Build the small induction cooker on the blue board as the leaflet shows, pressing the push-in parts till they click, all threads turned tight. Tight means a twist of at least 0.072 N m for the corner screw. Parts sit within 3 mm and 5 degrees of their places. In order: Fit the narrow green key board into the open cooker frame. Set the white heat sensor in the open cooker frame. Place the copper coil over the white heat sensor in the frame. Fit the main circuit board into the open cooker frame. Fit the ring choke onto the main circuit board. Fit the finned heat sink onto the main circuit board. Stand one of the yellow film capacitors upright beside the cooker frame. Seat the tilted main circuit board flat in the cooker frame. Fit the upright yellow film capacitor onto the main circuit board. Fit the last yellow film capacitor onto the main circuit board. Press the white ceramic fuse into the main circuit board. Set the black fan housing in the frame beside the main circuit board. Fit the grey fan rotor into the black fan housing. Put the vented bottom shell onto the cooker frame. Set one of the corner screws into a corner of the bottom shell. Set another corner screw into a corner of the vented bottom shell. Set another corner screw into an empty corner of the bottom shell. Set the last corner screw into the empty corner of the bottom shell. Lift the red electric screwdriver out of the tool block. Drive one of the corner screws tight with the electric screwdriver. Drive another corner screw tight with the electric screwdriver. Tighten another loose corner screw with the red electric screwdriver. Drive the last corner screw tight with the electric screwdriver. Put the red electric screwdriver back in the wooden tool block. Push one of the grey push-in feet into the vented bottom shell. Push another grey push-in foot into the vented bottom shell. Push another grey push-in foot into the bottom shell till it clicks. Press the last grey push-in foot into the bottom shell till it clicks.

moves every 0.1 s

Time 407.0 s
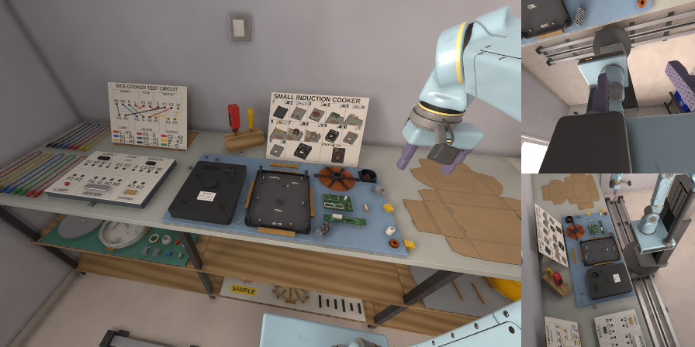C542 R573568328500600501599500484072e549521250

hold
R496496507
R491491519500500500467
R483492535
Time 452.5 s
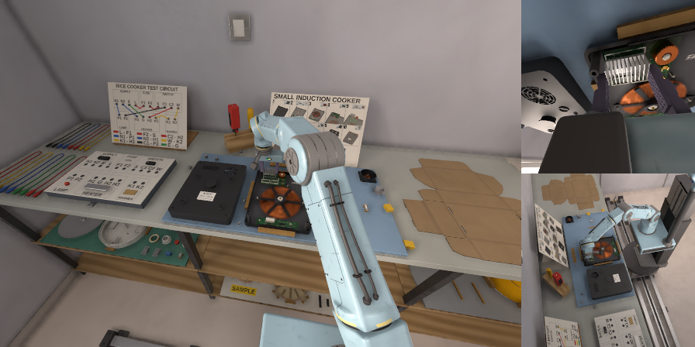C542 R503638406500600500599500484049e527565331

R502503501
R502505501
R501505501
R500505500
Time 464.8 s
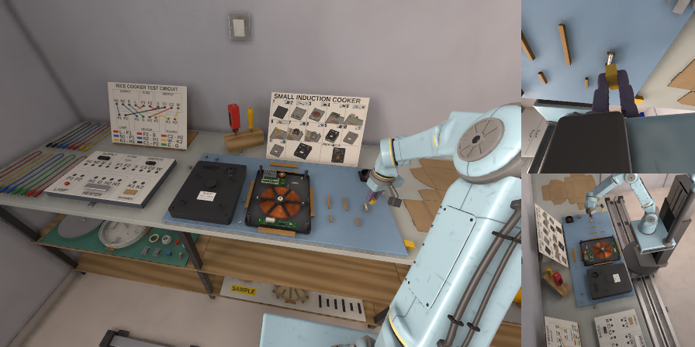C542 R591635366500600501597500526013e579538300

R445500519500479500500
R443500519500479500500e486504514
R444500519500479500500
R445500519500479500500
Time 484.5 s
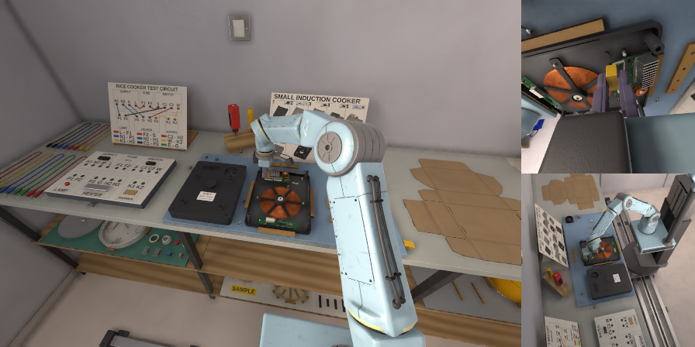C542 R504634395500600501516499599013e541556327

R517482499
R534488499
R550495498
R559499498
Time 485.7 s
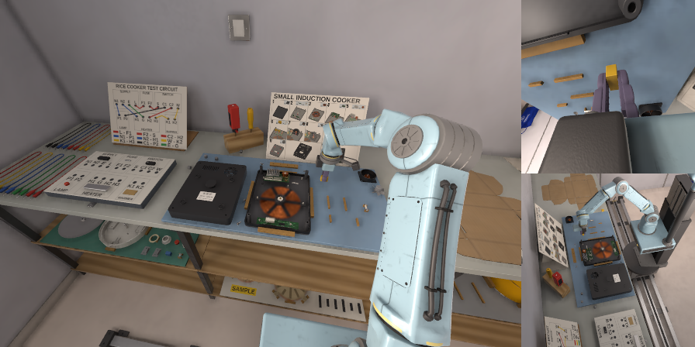C542 R562641393501600500516499599013e572552321

R500521500
R500510500
hold
hold
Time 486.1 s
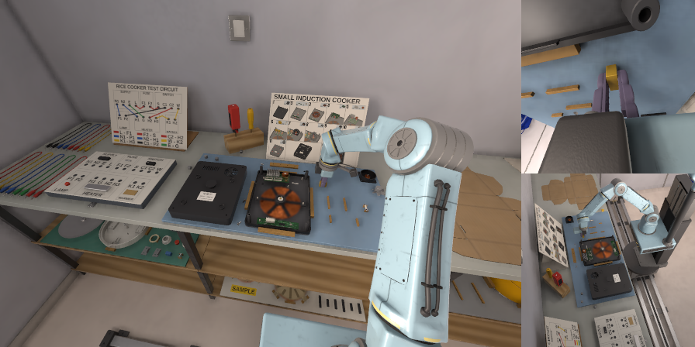C542 R562646393500600501516499599013e573554323

R500502500
R500501500500500500510
R500500500500500500507
hold
hold
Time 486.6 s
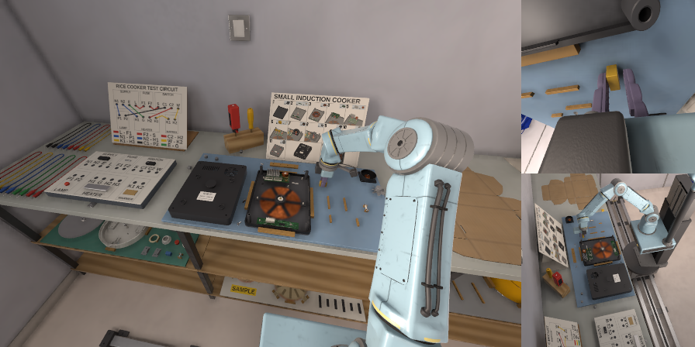C542 R562646393500600501516499599020e573554322

hold
R500500499
R500498498
R500490499
R499480500
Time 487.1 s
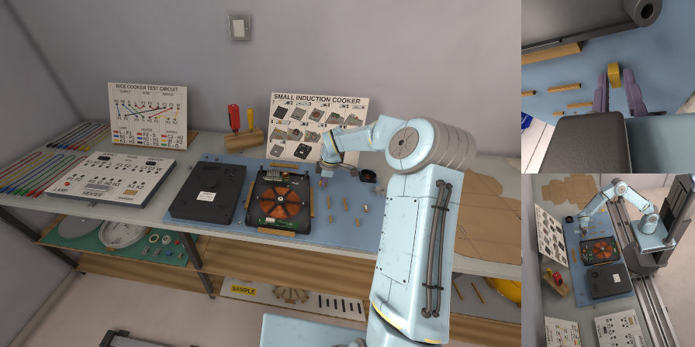C542 R562644392500600501516499599020e573553321

R494473500499501500500
R486471501498501500504
R467481503496501499500
R450491504493501498500
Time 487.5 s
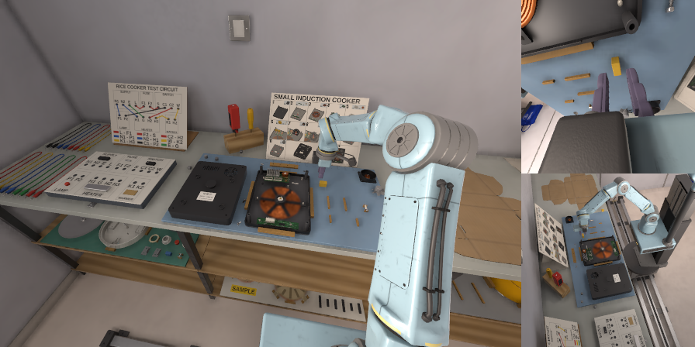C542 R555633393501600498517502599024e567550320

R442498504492501497500
R443499504492501498500
R442500504493501498500
R446501504493502498500
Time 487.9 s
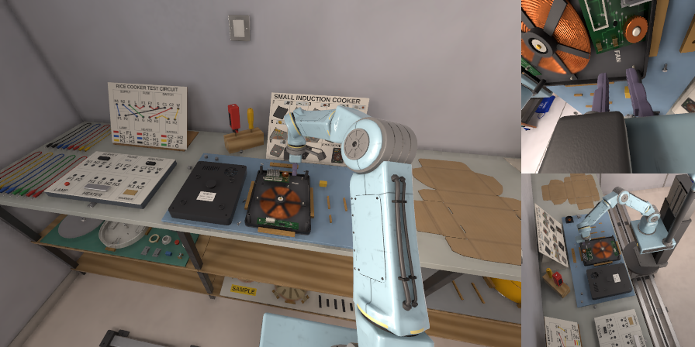C542 R529632395504599486519513597024e552557328

R458505503494502499500
R472510502496501499500
R487507501
R496502500
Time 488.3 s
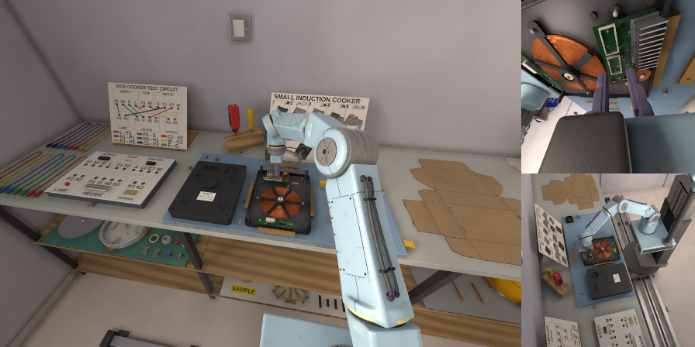C542 R516635395505598480521519596024e543563333

hold
hold
R501504500495499503500
R502507500492499506500
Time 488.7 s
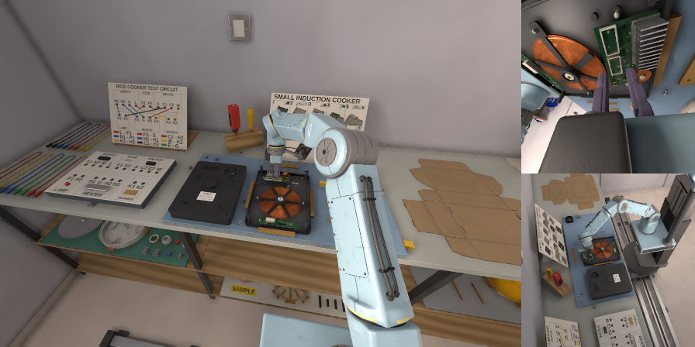C542 R516635396504597477520522596024e544565334

R502510499493499504500
R501509497
R500509497
R500508498500500501500
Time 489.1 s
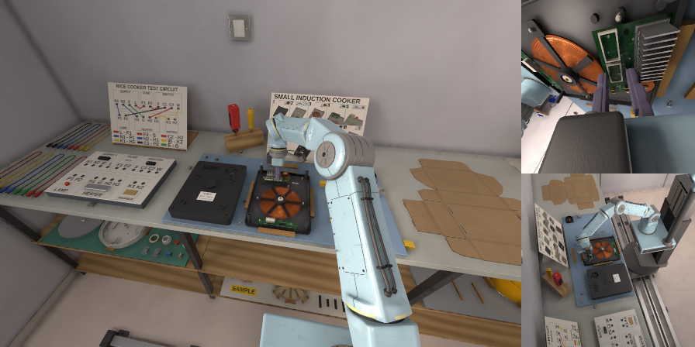C542 R517640395501596471518528594024e545568336

R500504499
R500501500500500500476
R501500500
R501501501
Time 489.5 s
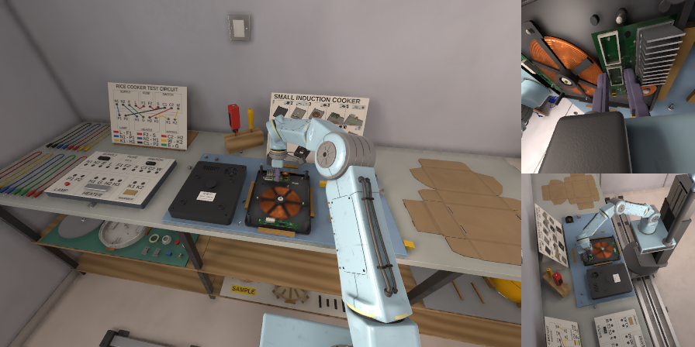C542 R517641394500596471518529594018e545568337

hold
R500501501
hold
hold
hold
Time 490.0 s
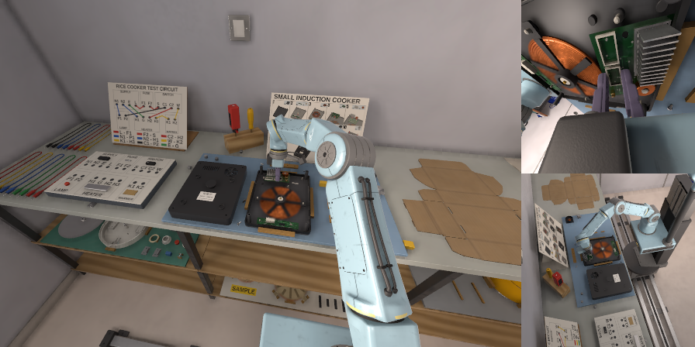C542 R517641395500596471518528594017e545568337

R500500499503500500500
R500499498507500500500
R499498497510500500500
R499498498511499500500
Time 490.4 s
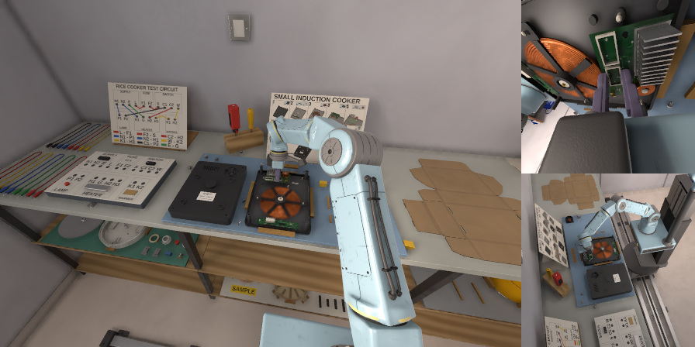C542 R517641394500598480518520596017e547564334

R499499498510499500500
R499500498510500500500
R497500499510500500500
R496500500509499501500
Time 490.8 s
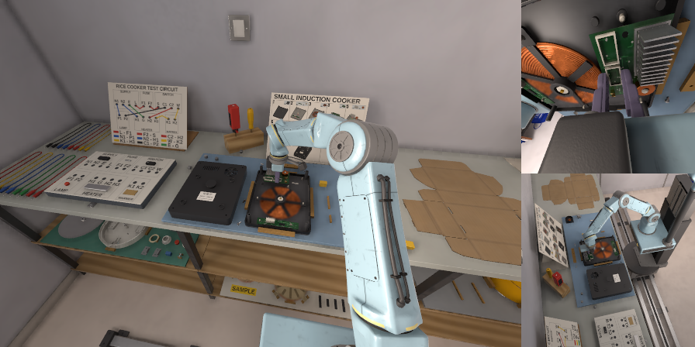C542 R516641393500600495517505598017e548557328

R493500500506499501500
R492500501502500500500
hold
hold
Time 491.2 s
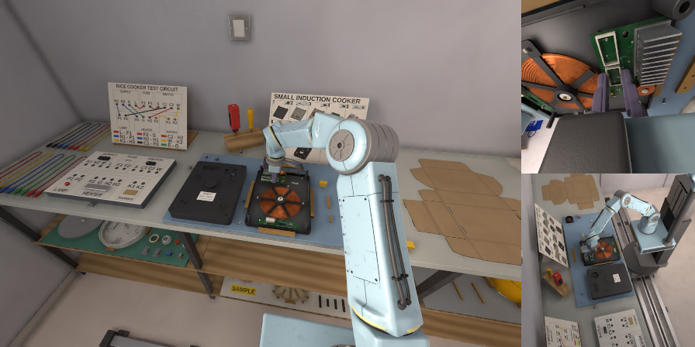C542 R513641394499600500516500599017e547556327

hold
hold
hold
R501501500501500500500
R501501500501501499500
